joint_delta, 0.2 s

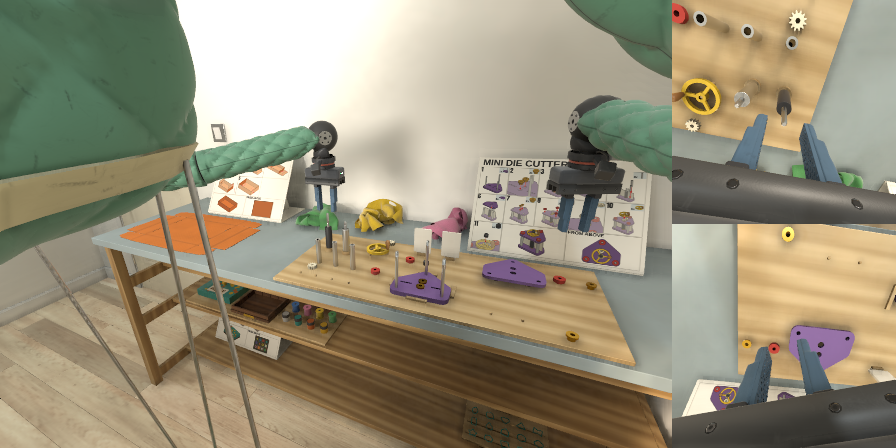R joints 14 52 -16 97 54 -96 -3, 687 -567 191, 0 0 -100, -31 95 0, 30. L joints 40 22 -54 93 44 -99 50, 754 42 158, 0 0 -100, 3 100 0, 37. Torso joints 944. Base. Camera -77 -389 458, 84 41 -36, 42 -91 -5

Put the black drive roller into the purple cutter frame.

L499499499494500504495500 B500500500
